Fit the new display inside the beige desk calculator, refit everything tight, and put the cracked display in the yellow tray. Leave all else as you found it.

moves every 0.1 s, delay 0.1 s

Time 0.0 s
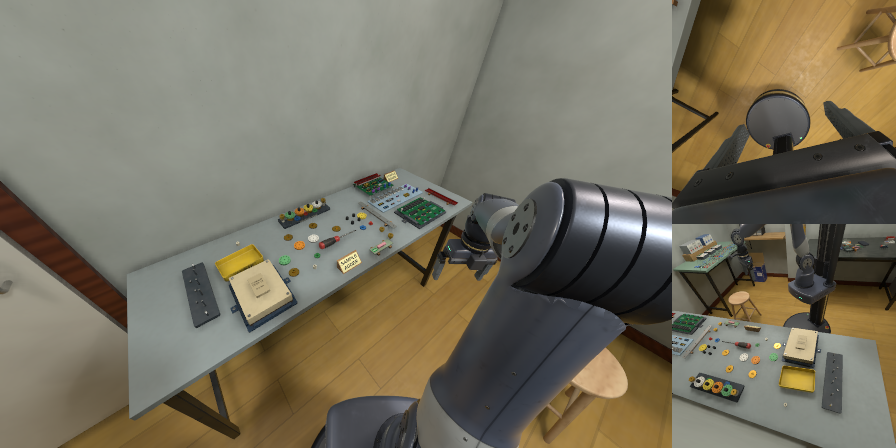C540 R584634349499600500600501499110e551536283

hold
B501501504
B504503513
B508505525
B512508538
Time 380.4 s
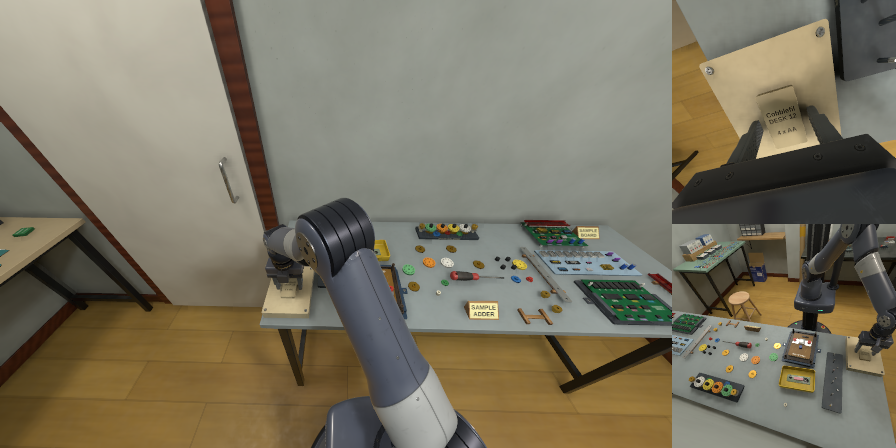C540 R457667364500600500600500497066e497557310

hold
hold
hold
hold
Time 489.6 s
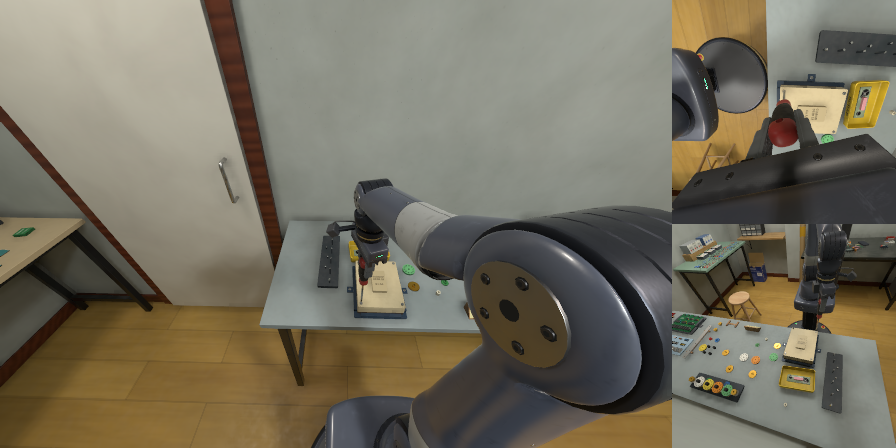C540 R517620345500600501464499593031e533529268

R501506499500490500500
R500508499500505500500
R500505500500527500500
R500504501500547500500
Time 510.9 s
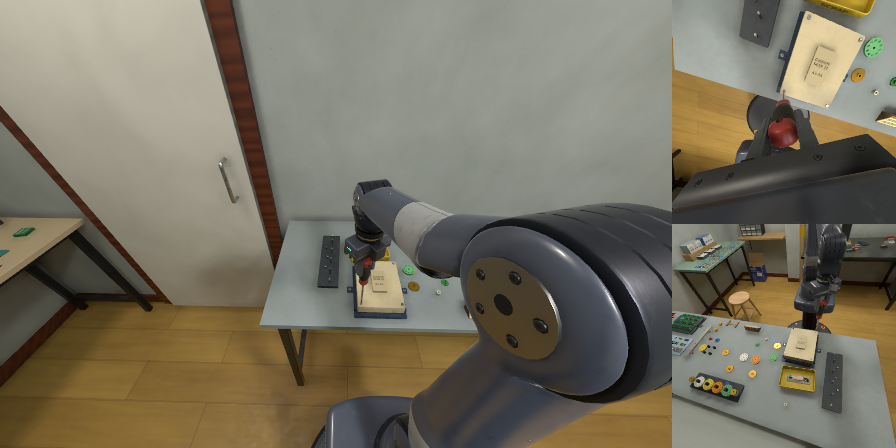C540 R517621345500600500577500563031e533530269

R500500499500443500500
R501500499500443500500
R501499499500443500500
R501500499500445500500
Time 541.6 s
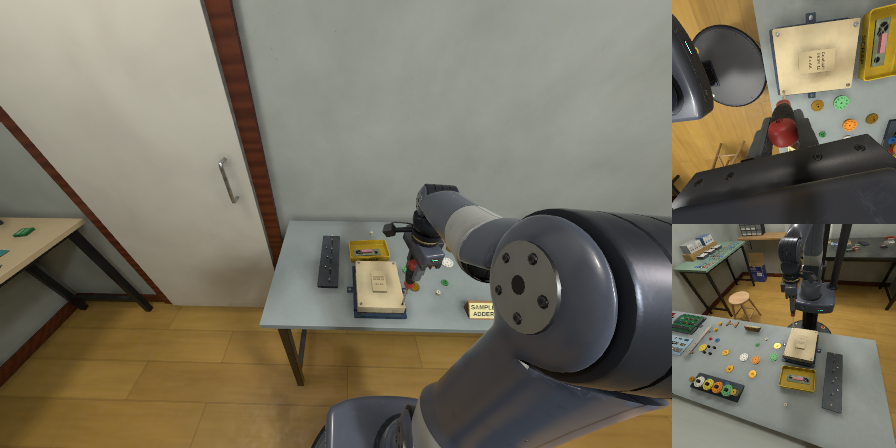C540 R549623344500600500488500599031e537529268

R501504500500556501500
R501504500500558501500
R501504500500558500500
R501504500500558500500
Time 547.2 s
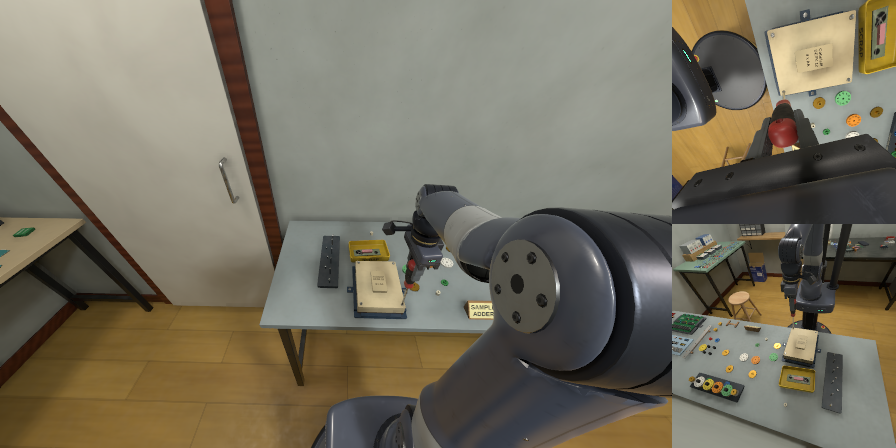C540 R549623344500600500502500600031e537529268

R501504500500557500500
R501504500500557500500
R501504499500557501500
R501504499500558501500
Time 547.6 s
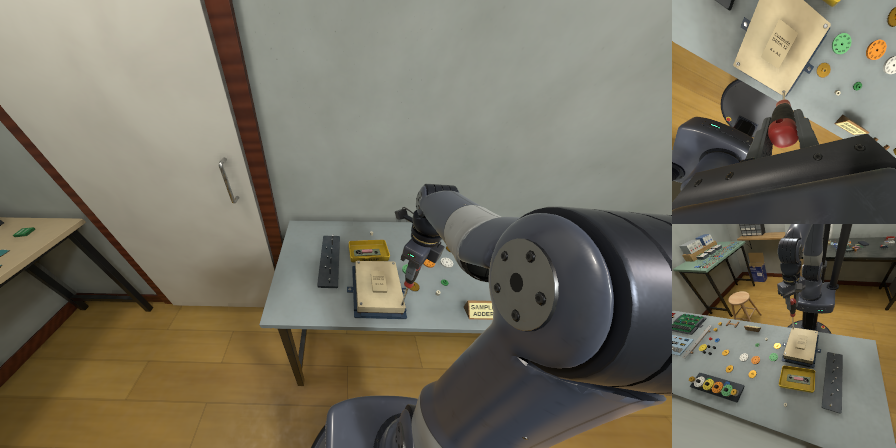C540 R549623344500600500576500565031e537529269

R501504499500558501500
R501504499500558501500
R500504499500558501500
R500504499500558501500
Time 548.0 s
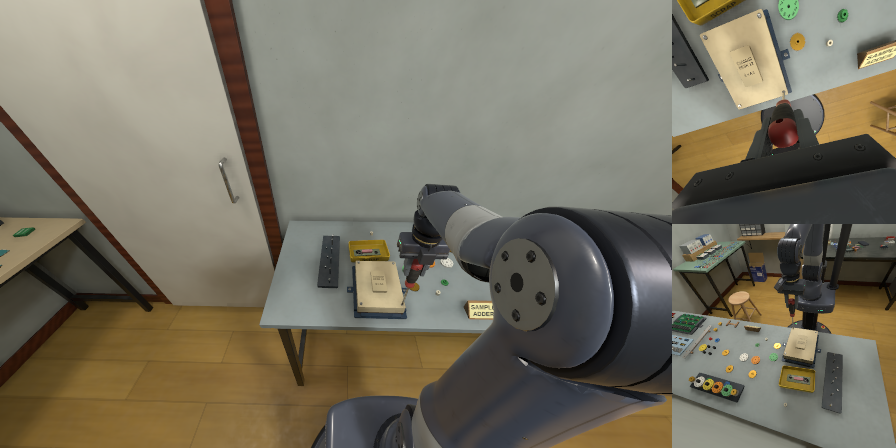C540 R550623344500600500599500484031e537529269

R500504499500558501500
R500504499501558501500
R500504499501558501500
R500504499501558501500
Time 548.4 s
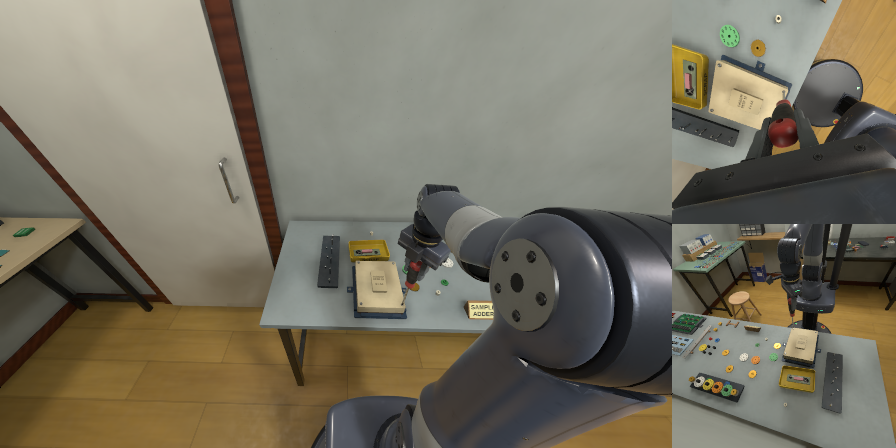C540 R550623344500600500552500414031e537529268

R500504499500558501500
R500504499500558501500
R500504499501558501500
R499504499501558500500
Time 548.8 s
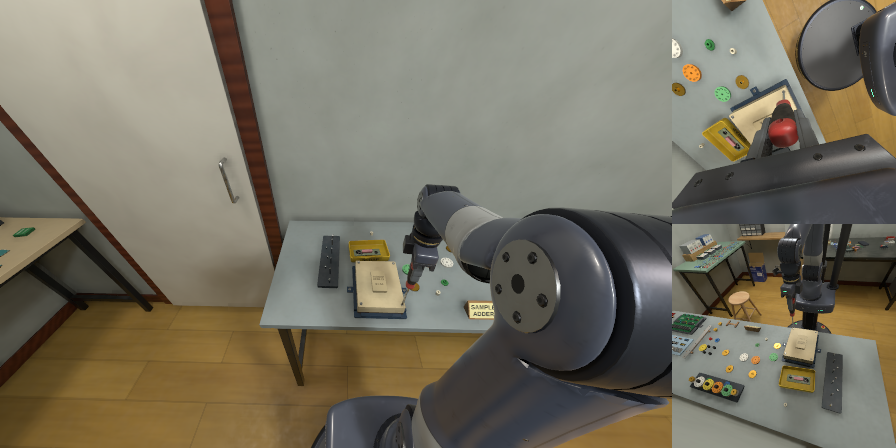C540 R549623344500600500468500405031e537529268

R499504500500558500500
R500504500500557501500
R500504500501554501500
R500504500500534500500
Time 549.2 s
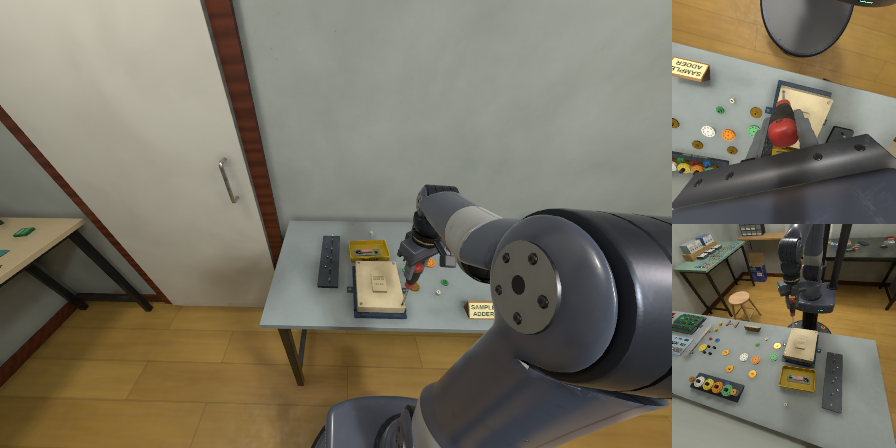C540 R549623343500600500407500462031e537529268

R500504500500512500500
R500504500500503500500
hold
hold
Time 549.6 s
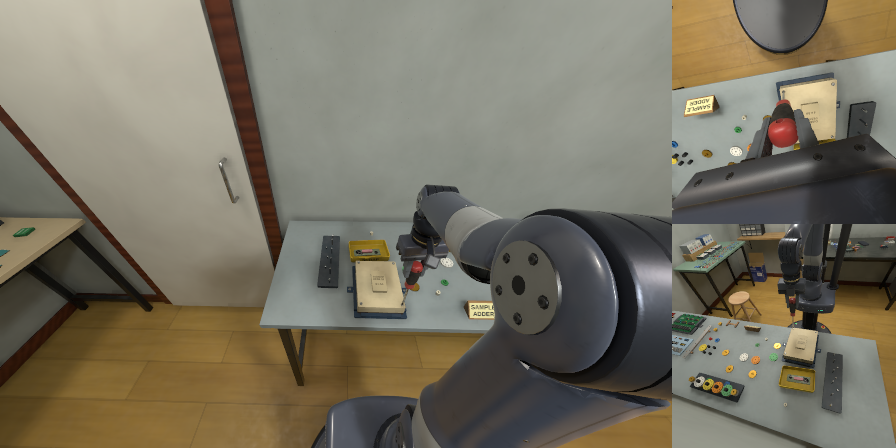C540 R549623343500600500400500492031e537529268

R501499500500495500500
R501494500500489500500
R501493499500482500500
R500496499500474500500
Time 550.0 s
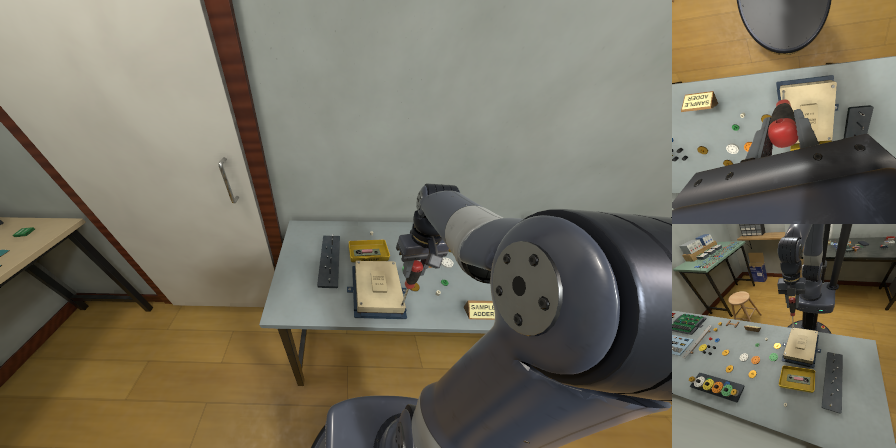C540 R549622343500600500401500483031e537529267

R501499500500461500500
R501499500500450500500
R501499499500444500500
R501499499500442500500
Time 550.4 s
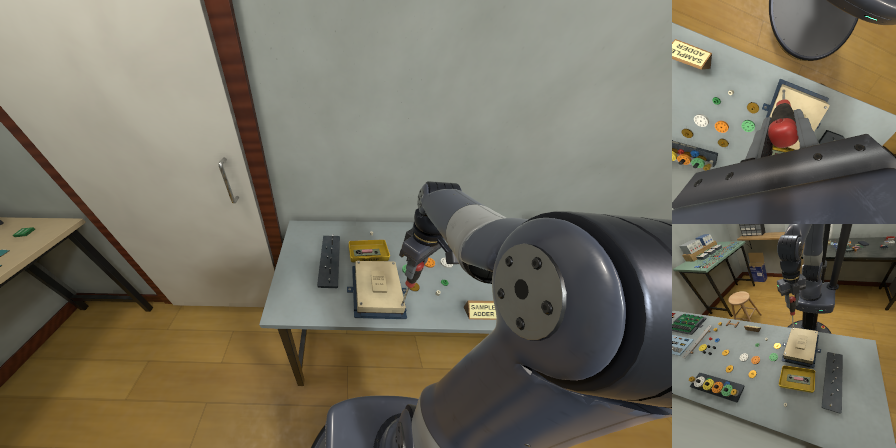C540 R549621343500600500426500433031e537529267

R501500500500443500500
R501500501500443499500
R501500501500443499500
R501499500499443500500
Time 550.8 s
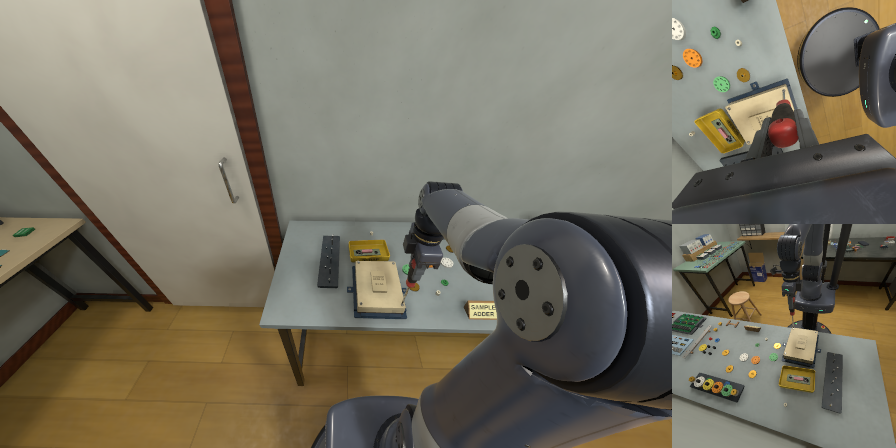C540 R549621343500600500504500400031e537529267

R501499500499443500500
R500500501500442500500
R500500501500443500500
R500500500500443499500
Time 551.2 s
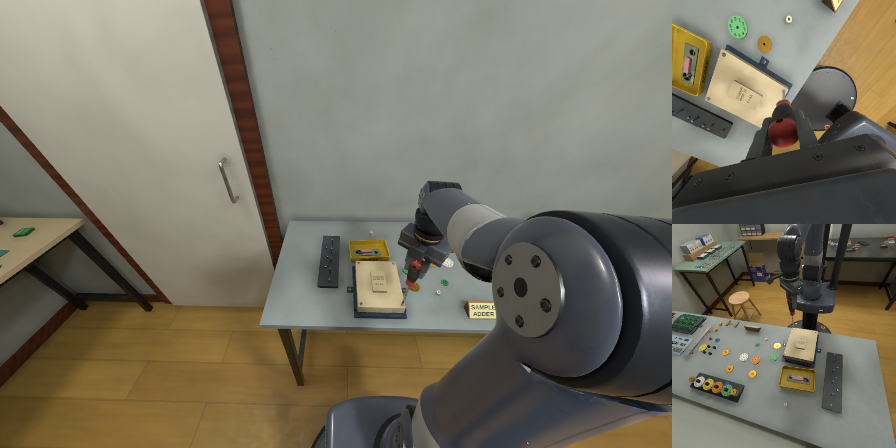C540 R550621344500600500579500439031e537529267

R500500500500442499500
R500499500500443500500
R500499500499443500500
R499500500499443499500
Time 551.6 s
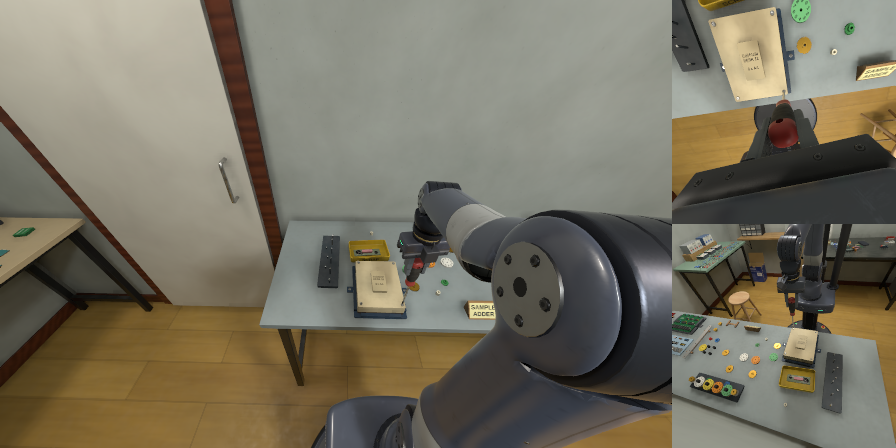C540 R549621344500600500598500521031e537529268

R499500500500443499500
R500499499500443500500
R500499499500443500500
R500500499500445500500
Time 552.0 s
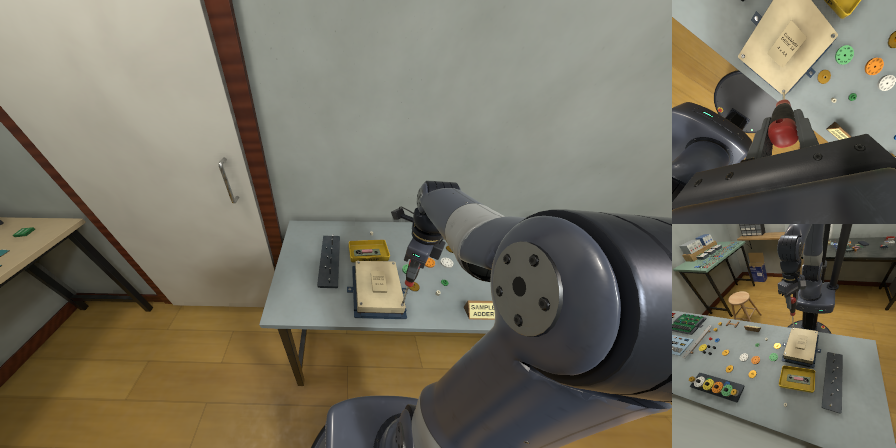C540 R549621344500600500547500588031e537529268

R500501499500459500500
R500503499500474500500
R500506500500490500500
R500508500500505500500
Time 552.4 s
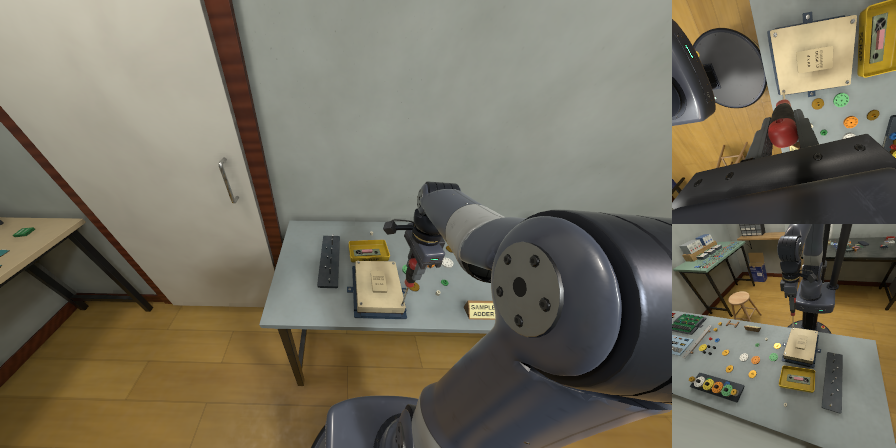C540 R549622344500600500486500599031e537529268

R500506500500527500500
R501505500500546500500
R501505500500555500500
R501505500500557501500
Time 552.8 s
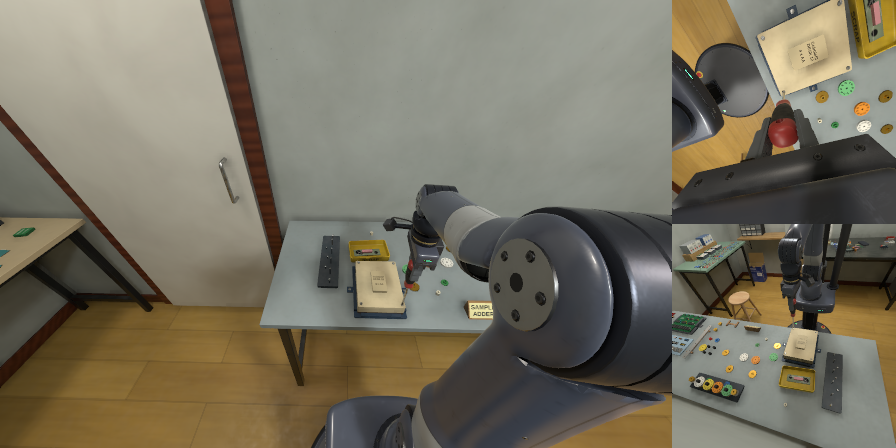C540 R549623344500600500521500598031e537529269

R501505499500557501500
R501505499500557501500
R501504499500557500500
R501504499500557501500
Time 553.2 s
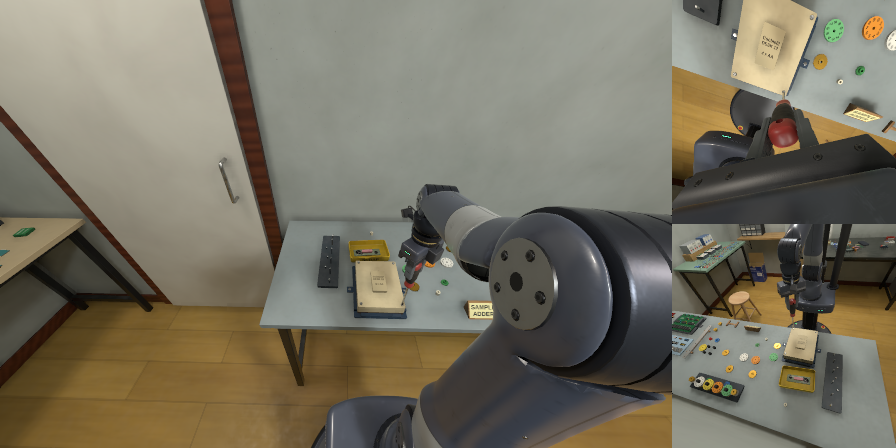C540 R549623344500600500588500548031e537529269

R501504499500558501500
R500504499500557501500
R500504499500557500500
R500504498501557501500
